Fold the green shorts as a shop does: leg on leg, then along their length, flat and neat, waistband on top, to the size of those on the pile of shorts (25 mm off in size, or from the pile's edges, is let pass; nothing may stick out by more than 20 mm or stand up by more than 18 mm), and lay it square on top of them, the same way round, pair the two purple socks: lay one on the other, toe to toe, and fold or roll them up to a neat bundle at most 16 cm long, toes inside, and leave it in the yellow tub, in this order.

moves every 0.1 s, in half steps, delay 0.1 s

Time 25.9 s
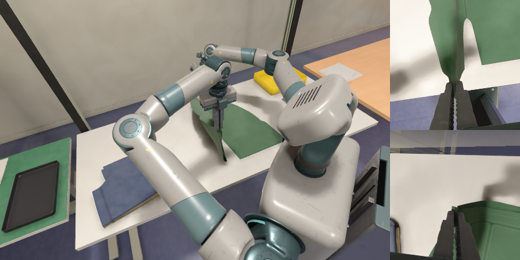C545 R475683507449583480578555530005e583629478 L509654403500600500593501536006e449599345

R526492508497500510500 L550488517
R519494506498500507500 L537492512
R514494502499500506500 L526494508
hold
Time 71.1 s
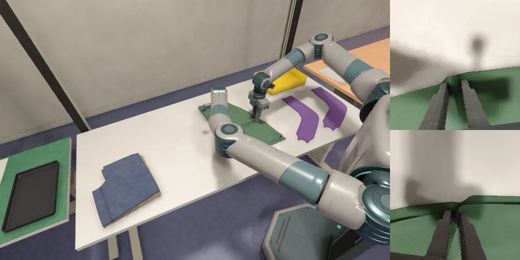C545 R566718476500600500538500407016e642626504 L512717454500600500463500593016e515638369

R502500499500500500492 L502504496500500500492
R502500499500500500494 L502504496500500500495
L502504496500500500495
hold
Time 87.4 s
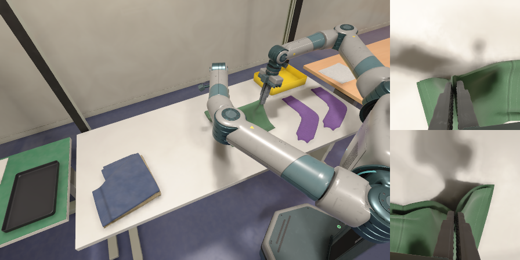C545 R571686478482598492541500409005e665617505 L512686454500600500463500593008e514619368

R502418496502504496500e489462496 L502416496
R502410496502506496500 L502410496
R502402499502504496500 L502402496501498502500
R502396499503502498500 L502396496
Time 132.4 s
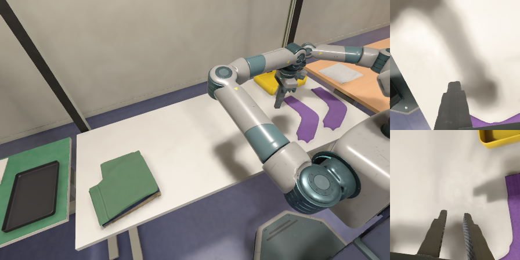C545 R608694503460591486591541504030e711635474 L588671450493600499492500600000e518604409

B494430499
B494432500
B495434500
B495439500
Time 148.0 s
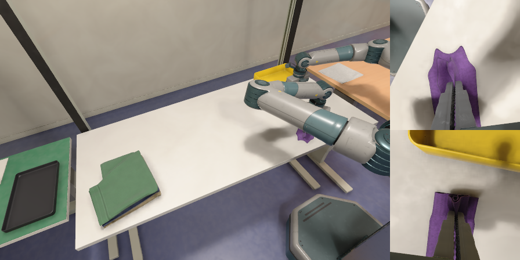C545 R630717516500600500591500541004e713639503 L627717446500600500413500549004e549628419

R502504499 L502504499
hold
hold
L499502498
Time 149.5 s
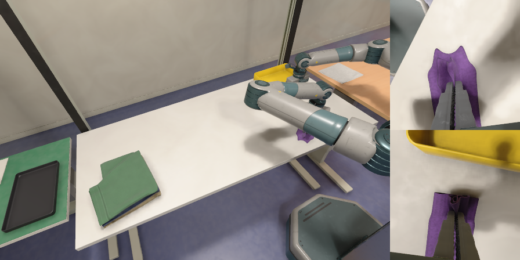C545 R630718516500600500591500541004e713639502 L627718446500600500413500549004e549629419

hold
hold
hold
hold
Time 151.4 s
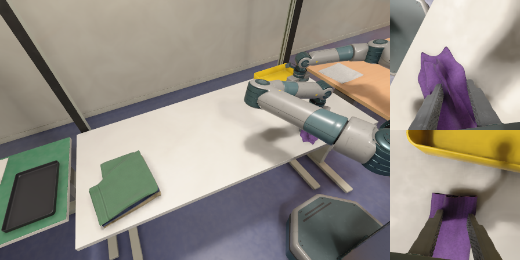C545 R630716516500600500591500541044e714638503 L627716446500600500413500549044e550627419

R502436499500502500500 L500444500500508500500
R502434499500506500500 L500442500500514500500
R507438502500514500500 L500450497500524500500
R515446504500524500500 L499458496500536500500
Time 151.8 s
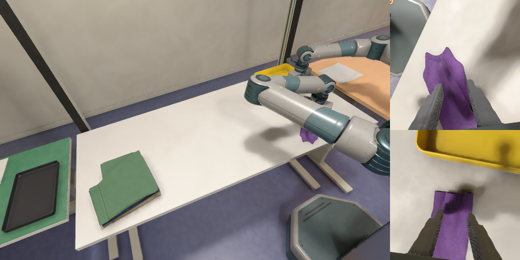C545 R630707516500600500592500539044e714634503 L627708446500600500416500554044e549622418

R527454510500530500500 L499464496500544500500
R538460514500534500500 L501470494500548500500
R547464520500534500500 L500474493500548500500
R554468519500534500500 L501476492500548500500
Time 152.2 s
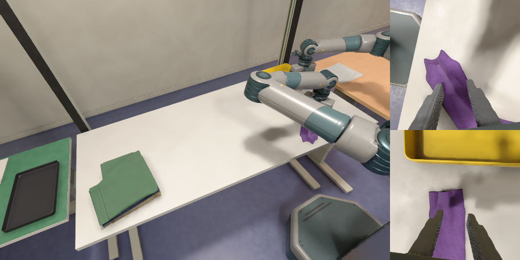C545 R634700518500600500597500524044e718630503 L627703446500600500430500572044e549618417

R560472523500536500500 L500480490500548500500e499486496
R562474523500536500500 L500482490500548500500
R565478524500536500500 L499486488500550500500
R565480524500534500500e553488500 L499488488500550500500
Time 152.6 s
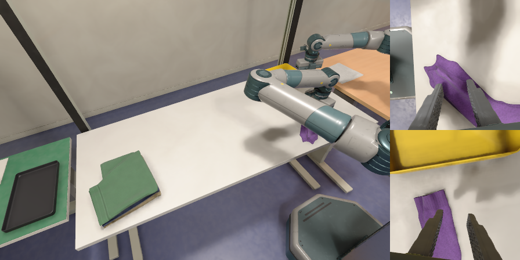C545 R643696522500600500600500505044e726628504 L627700445500600500452500588044e548616417

R563484520500534500500e552486499 L499490488500548500500
R560484517500532500500e544490499 L499492488500548500500
R558486517499532498500e543496498 L499494488500548500500
R558486517499532498500e545498496 L499494488501548502500
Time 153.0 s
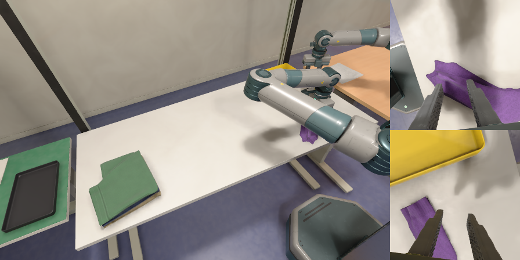C545 R653693525500600500599501486044e735626504 L626698443501600500477500597044e548615416

R558488517500532500500e546494495 L499496488501548502500
R559486516500532500500e546498495 L499496488500548500500
R559488516500532500500e544498495 L499496486500548500500
R561488514500534500500e545498494 L499496486500548500500
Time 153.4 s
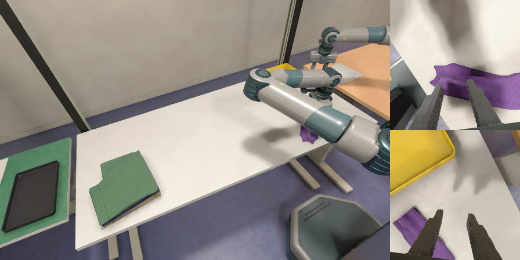C545 R663692528500600500595500469044e743625503 L626698442500600500504500600044e547615415

R561492514500534500500 L500496483500548500500
R561490514500532500500 L500496483500548500500
R559492516500530500500 L500496483500546500500
R555494514500528500500 L499498486500544500500
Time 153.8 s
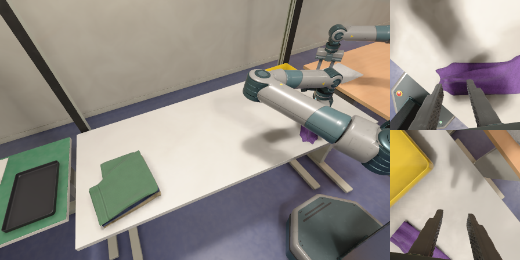C545 R674690531499600500587500450044e754624501 L626697439500600500533500594044e546615414

R548494511500524500500 L498498487500538500500
R540496507502520499500 L499498488500530500500
R529496506502516499500 L500498490500522500500
R520498503 L500498493500516500500
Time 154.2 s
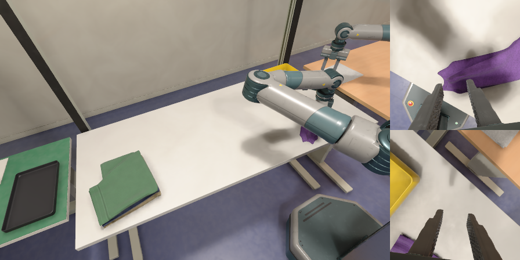C545 R680690533499600500581501441044e759624500 L626697438500600500549500587044e546615414

R513498500499506498500
L499500496
hold
hold
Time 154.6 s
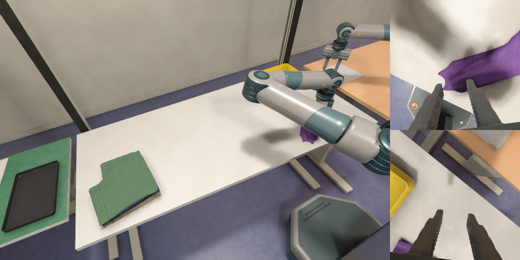C545 R682690533500600500578500438044e761624499 L626697437500600500553500585044e546616414

hold
hold
hold
R498496497
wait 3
L502508496500496500495
L505518494502492499500e502508503
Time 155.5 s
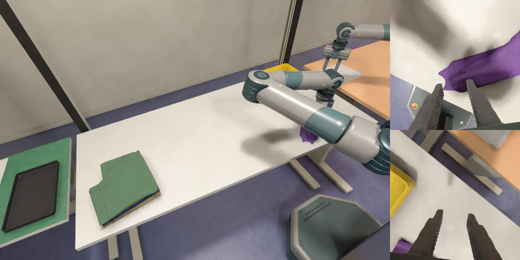C545 R682690533500600500578500438044e760624500 L626697437500600500553500585044e546616414

L508534491503486498500
L508546491506484498500
L507554492508480497500
L505558494508480497500
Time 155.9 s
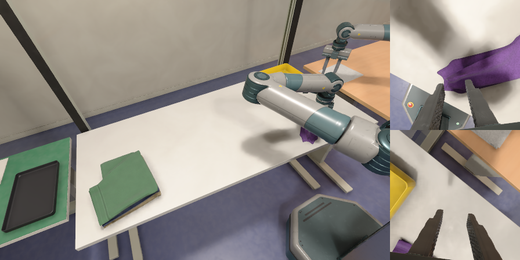C545 R682690533500600500578500438044e760624500 L627702437501600501548499588039e546618415

L504558495505484496500
L502558496503490498500
L500550497
L500540497
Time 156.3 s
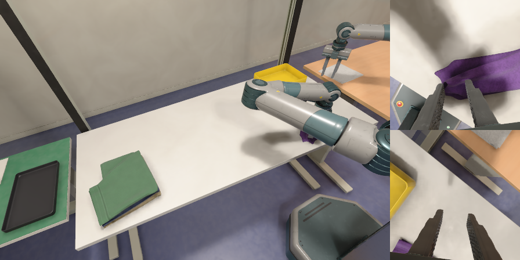C545 R682690533500600500578500438044e760624500 L628711436502600504540495592039e546626415

L500526497
hold
hold
hold
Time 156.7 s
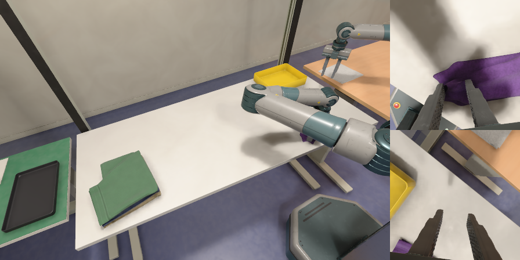C545 R682690533500600500578500438044e760624500 L628717436502600505539495592039e546631415

hold
L499502498
L499506498
L499510498
L500510497502500499500
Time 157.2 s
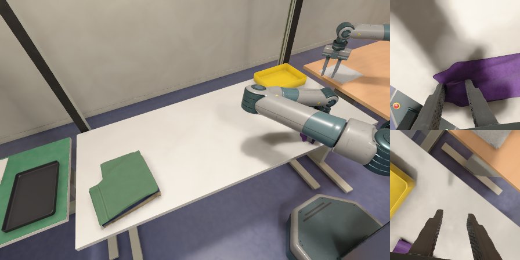C545 R682690533500600500578500438044e760624500 L628718436502600505539495592039e546631415

hold
hold
hold
L500506500502500499492
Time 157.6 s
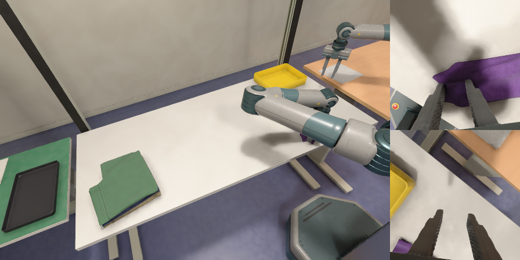C545 R682690533500600500578500438044e760624500 L628718436503600506539494592039e545632415

L502506503
L503506508504500499492
L504506509504500499492
L504506509504500499492
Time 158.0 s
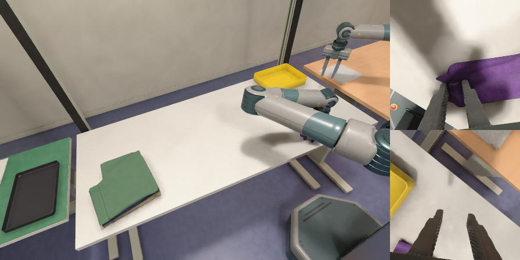C545 R682690533500600500578500438044e760624500 L628718437503600507539492592023e546632415

L504506509503500498492
L504506509503500498492
L503506508
L504506505502500499496
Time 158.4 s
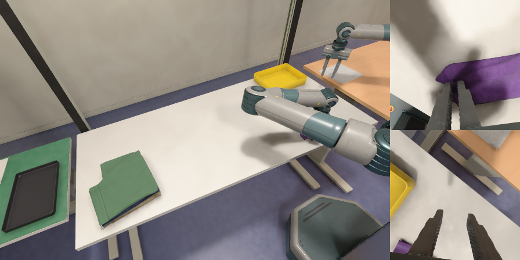C545 R682690533500600500578500438044e760624500 L629718439504600509539490591011e546632415

hold
L500506500500500500497
hold
L500506497
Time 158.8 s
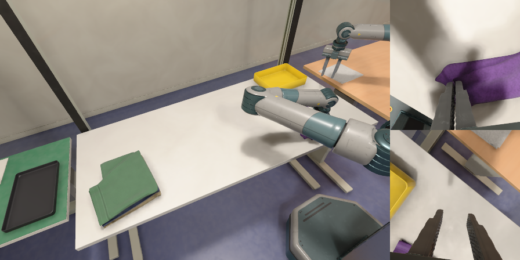C545 R682690533500600500578500438044e760624500 L629718440504599510539490591004e546633415

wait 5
L502498499e501494502
L500488500497500500500e502482503
L501476502496500501500e504476509
L504466505492500503500
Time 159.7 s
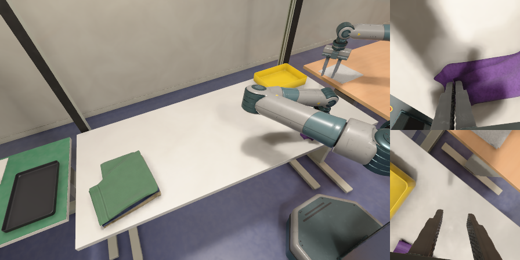C545 R682690533500600500578500438044e760624500 L629717440504600508539491592004e546631416

L504458509491500504500
L507458512489500506500
L506458515488500504500
L509462518486500505500
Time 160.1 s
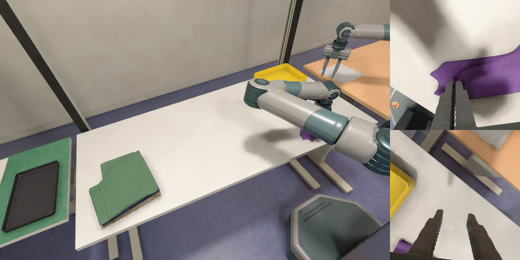C545 R682690533500600500578500438044e760624500 L630711441502600504539496592004e548626418

L508466521488500504500
L510474517491500504500
hold
L504490505
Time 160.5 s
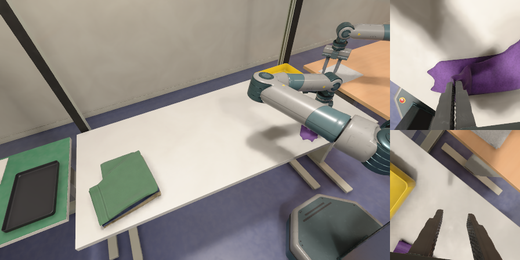C545 R682690533500600500578500438044e760624500 L632706445499600497539503592004e552622421

L500496500
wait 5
L498500497
hold
hold
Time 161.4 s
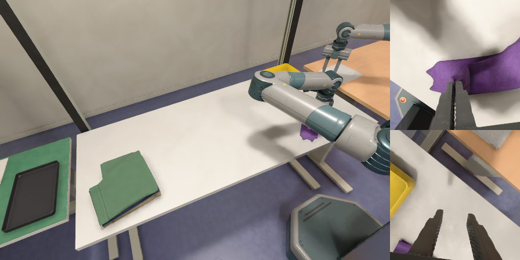C545 R682690533500600500578500438044e760624500 L632706445499600497539503592004e553621422

hold
hold
L501496502498500501500
L502494506496500501500
L505492514492500503500
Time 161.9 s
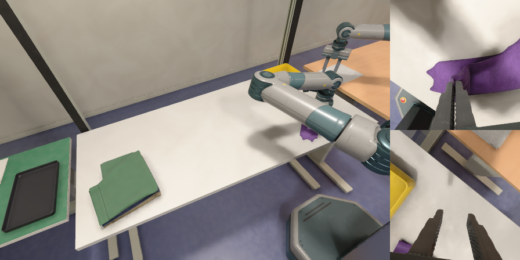C545 R682690533500600500578500438044e760624500 L632706445498600497539504592004e553621422

L507492520488500504500
L512492526486500505500
L514494529485500506500
L514496532485500506500
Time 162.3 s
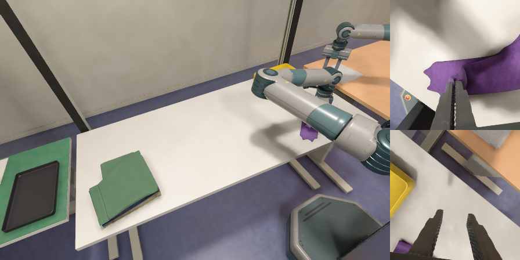C545 R682690533500600500578500438044e760624500 L633705449496599490539510591004e557621425

L514498532483500508500
L512502533483500508500
L512506533484500509500
L514512532484500509500
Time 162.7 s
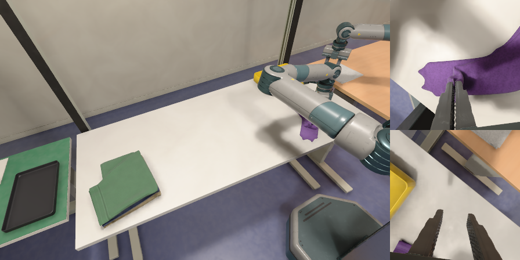C545 R682690533500600500578500438044e760624500 L636705455492598481539521590004e565621431

L514516532483500508500
L513518530485500506500
L512520529485500506500
L510522527486500508500
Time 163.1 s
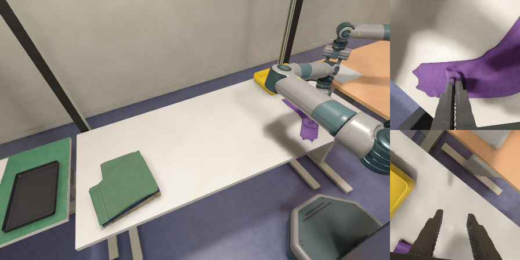C545 R682690533500600500578500438044e760624500 L638708461488595471537532587004e575625437

L509524526488500507500
L510524523488500507500
L509524518489500506500
L507520512491500504500
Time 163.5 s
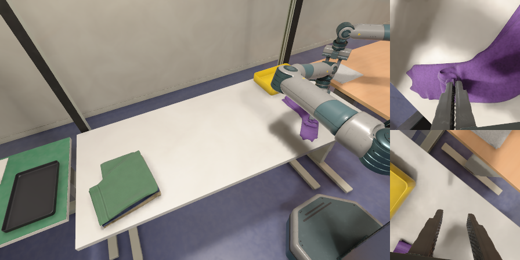C545 R682690533500600500578500438044e760624500 L640712465484592464536540585004e583629441

L503516510494500502500
hold
hold
hold
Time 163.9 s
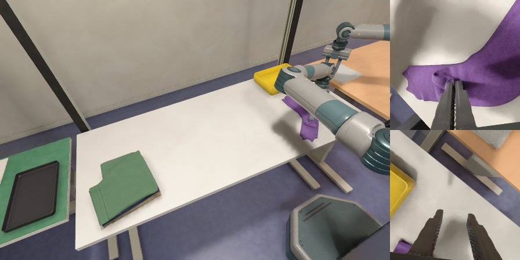C545 R682690533500600500578500438044e760624500 L640714466484591461535542583004e586631442

hold
L500498497500500500531
hold
hold
hold
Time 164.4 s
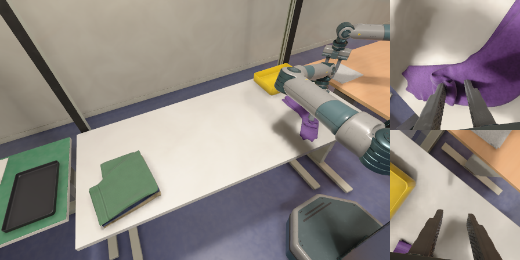C545 R682690533500600500578500438044e760624500 L640714466484591461535542583035e586631442

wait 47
L504496505
L505494514
L512486526506500498500
L515480534509500496500
L513474530514500495500
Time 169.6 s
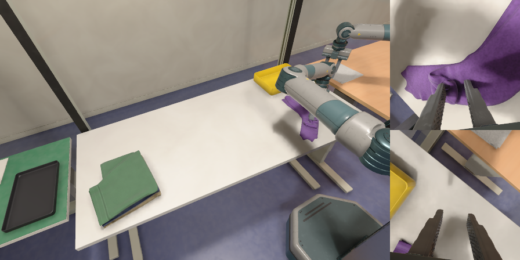C545 R682690533500600500578500438044e760624500 L641713469484591462536541584035e588630443

L507468520515500494500
L503460508520500493500e470462487
L499456498521500492500
L497458490518500491500
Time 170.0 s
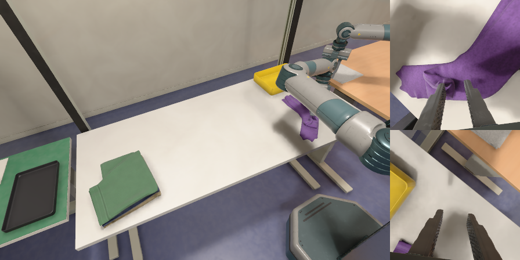C545 R682690533500600500578500438044e760624500 L643709473487594469537534587035e586627442

L495462486515500494500
L496474488
hold
hold
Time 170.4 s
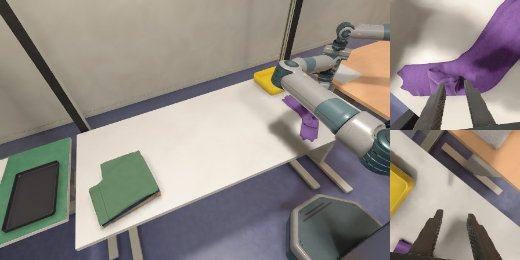C545 R682690533500600500578500438044e760624500 L642703471490597478538524589035e580621439

hold
hold
hold
L495494486502500499500
L488490474506500498500
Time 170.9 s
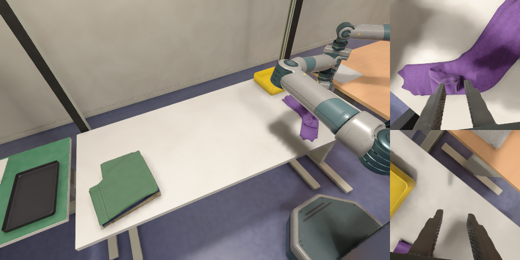C545 R682690533500600500578500438044e760624500 L642702471490597478538524589035e580621439

L478486454511500494500
L472484439515500494500
L468486427518500491500
L468490424518500491500
